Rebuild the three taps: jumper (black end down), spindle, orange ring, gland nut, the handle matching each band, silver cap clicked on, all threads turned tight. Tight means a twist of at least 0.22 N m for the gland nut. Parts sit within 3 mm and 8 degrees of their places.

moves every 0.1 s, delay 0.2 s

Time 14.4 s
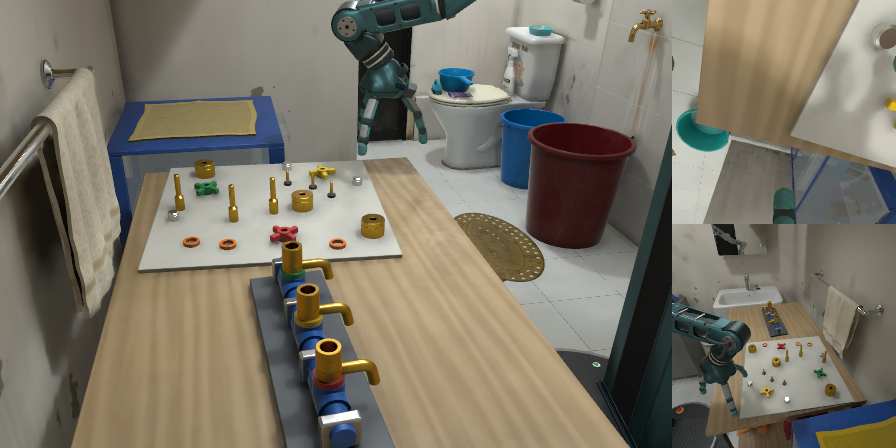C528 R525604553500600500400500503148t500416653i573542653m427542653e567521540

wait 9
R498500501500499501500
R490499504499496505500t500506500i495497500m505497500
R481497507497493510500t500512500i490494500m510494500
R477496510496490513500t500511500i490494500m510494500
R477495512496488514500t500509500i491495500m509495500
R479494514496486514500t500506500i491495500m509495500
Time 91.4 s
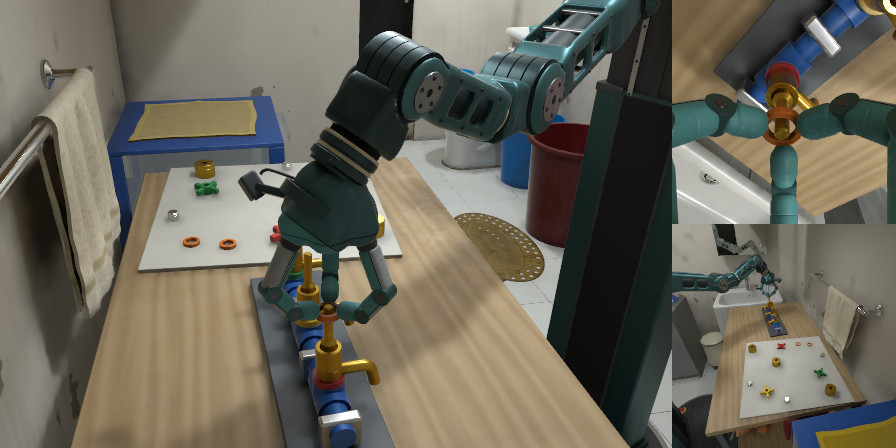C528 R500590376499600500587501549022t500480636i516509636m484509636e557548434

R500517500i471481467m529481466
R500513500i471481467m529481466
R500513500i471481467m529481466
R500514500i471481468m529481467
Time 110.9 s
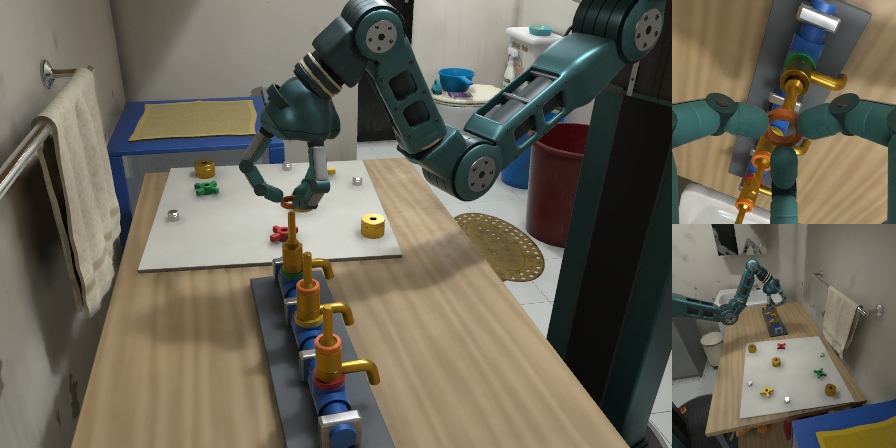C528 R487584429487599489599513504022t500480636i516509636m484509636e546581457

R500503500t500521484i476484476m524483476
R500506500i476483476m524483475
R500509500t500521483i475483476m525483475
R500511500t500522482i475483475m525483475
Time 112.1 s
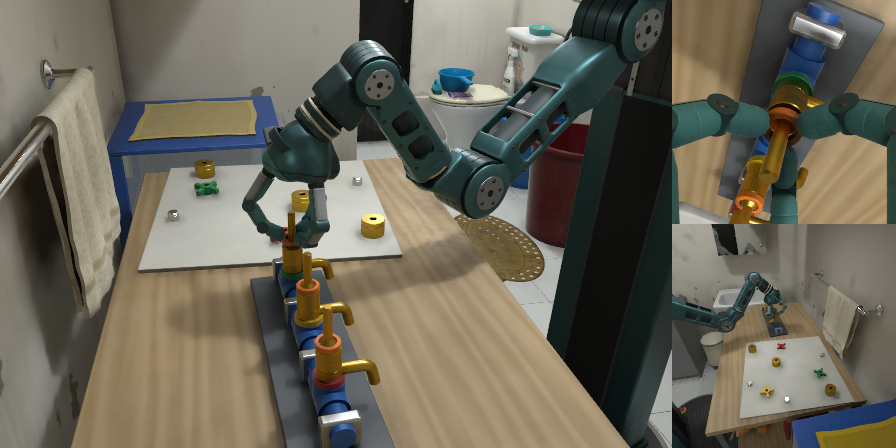C528 R487598429487598488599513504022t500480637i516509636m484509636e551589460

R500515500i472481470m528481469
R500515500t500525477i470483468m530482467
R500515500
hold
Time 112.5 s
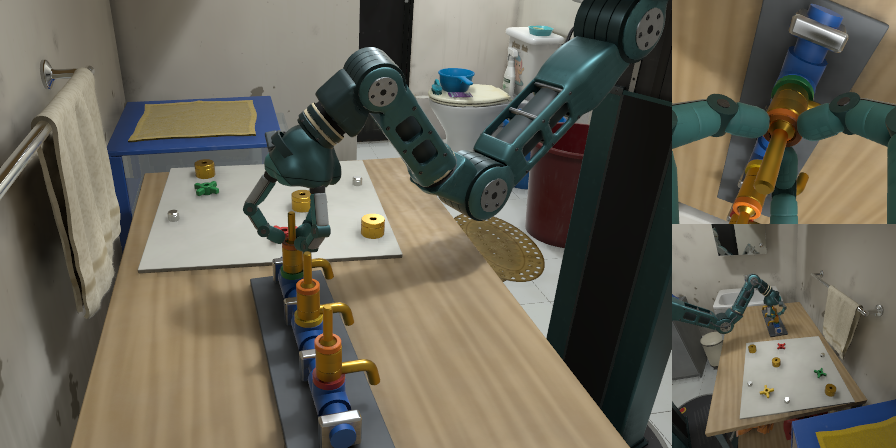C528 R487599429485598487599515504022t500480637i516509635m483510636e552591461

hold
R500508500t500515490i481489487m519489486
R500502500t500500499i499499500m501500500
R500501500t500499500i500500501m499500500
R500501500t500498500i501501500
Rt500497500i502501500m498501500
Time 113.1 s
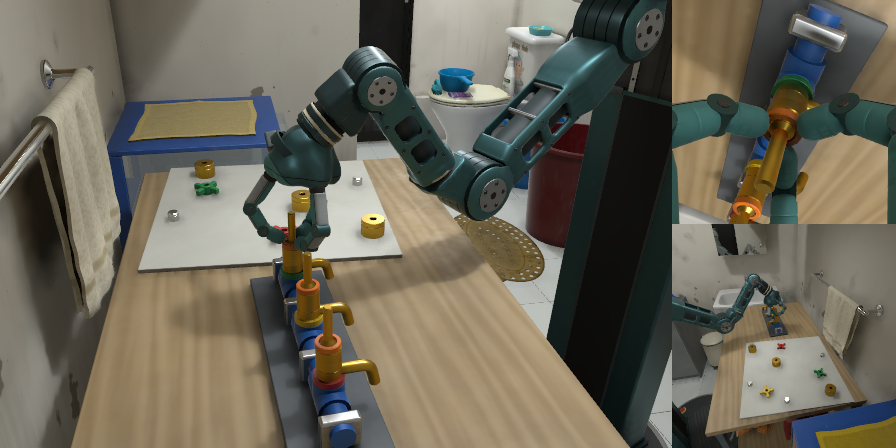C528 R487599429486598488599514504022t500480637i516509635m484509636e552591461

Rt500497500i503502500m497502500
Rt500493500i505503501m494503501
R499498500t500498500i503502501m497501501
R500492500t500494500i507504501m494503501
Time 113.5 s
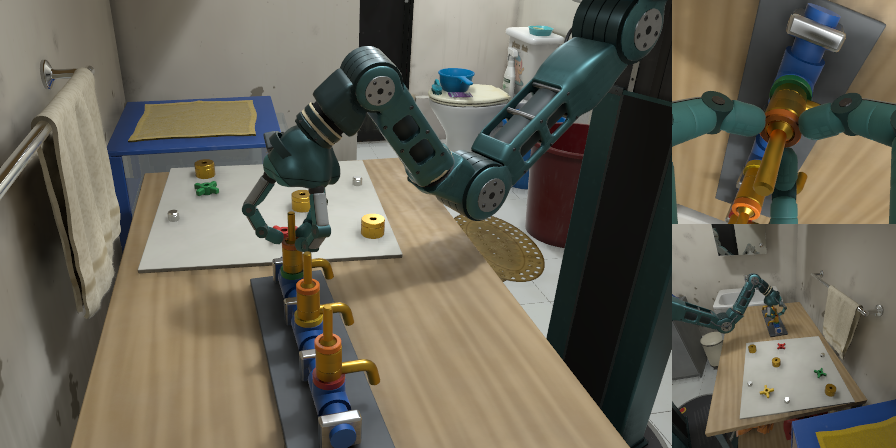C528 R487599429487598488599513504026t500477637i517510635m482510636e552591461

R500484500t500494500i508504501m493504500
R500473500
R499463502t500501500i501500500m499500500
R496461510500502500500t500498502i503502503m497502503
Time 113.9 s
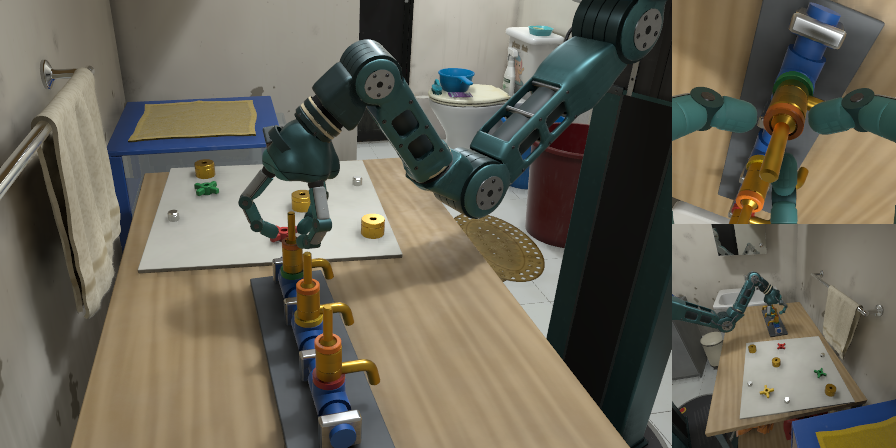C528 R487595429487598488599513504043t500470637i525515637m475515637e550587460

R492467520500504499500t500494507i508504510m493504510
R487482535501506498500t500487514i513507515m487507515
R482497546501508498500t500485513i515509512m485509512
R479508552501509498500t500483508i515509507m485509507
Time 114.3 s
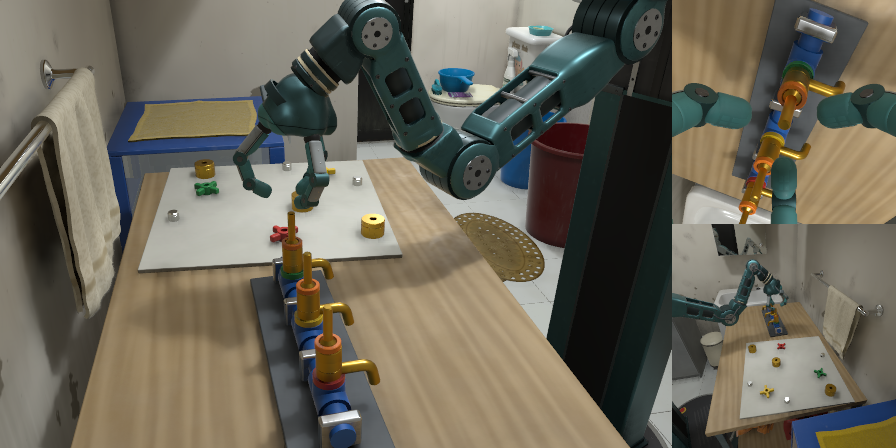C528 R484580434487599489599513500056t500465642i532518643m468518643e543578461

R478513553501509499500t500486503i511507502m489507502
R479514553501509499500t500491500
R479515552501510499500t500494500
R479514551501510499500t500497500
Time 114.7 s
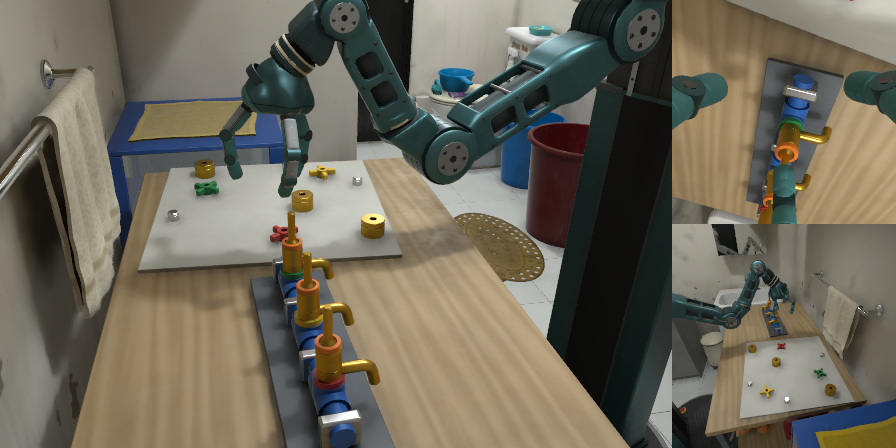C528 R477583453489599491599511490091t500447653i547527653m453527653e539579470

R479514551501509499500
R479514552501509499500
R479514553502509500500
R479514552502510500500
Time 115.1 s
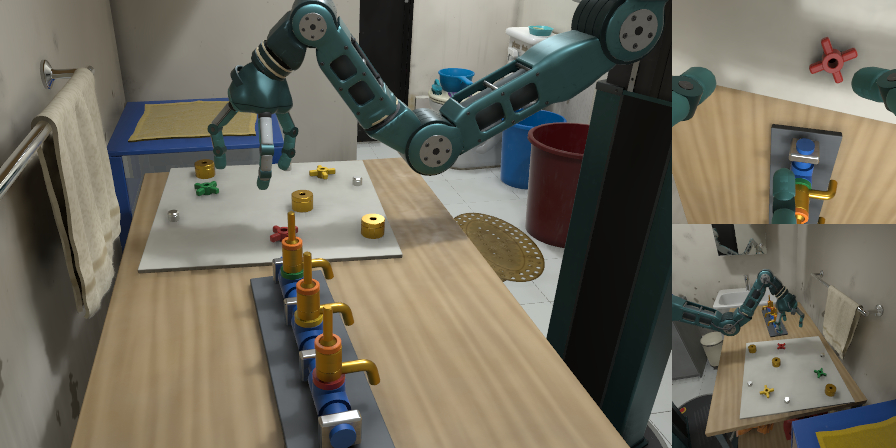C528 R467589477490599494596508475100t500442653i550529653m450529653e536580485

R479514551501509500500
R479513552501509500500
R479514552501509500500
R479514552502510500500
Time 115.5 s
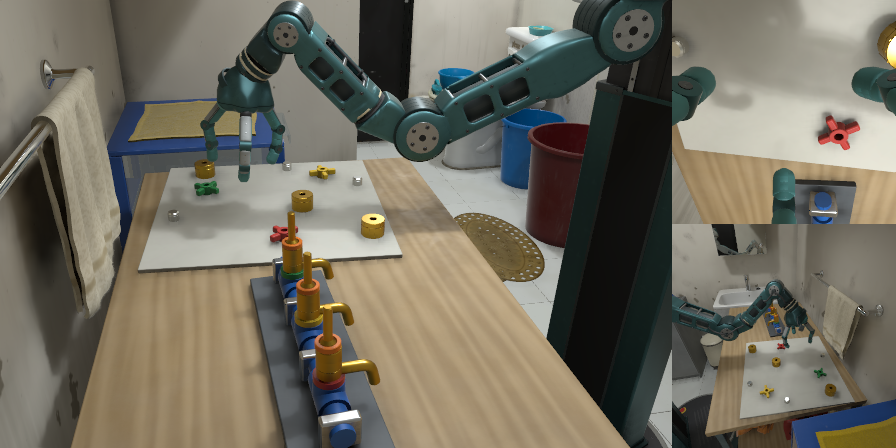C528 R459595498490599497592508463100t500442653i550529653m450529653e534577496

R480514551502510500500
R480513551502509500500
R480512549501509500500
R483510540501507500500
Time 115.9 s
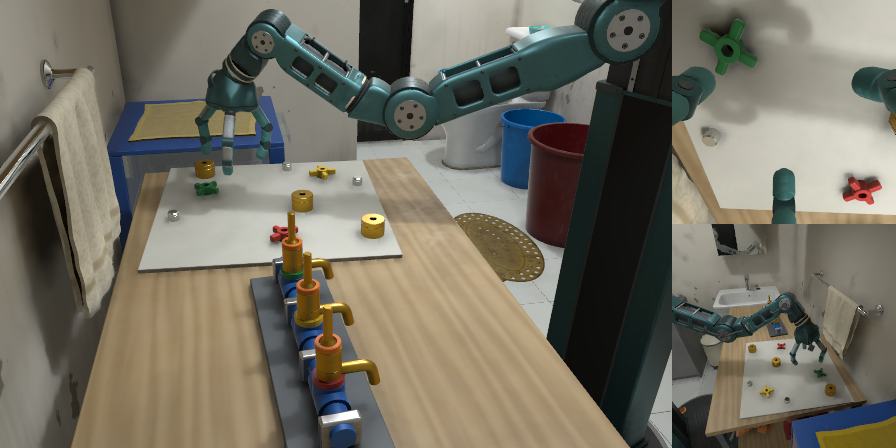C528 R450601520491600500587508450100t500442653i550529653m450529653e531569506

R488507528501505501500
R493503514501503501500
hold
hold
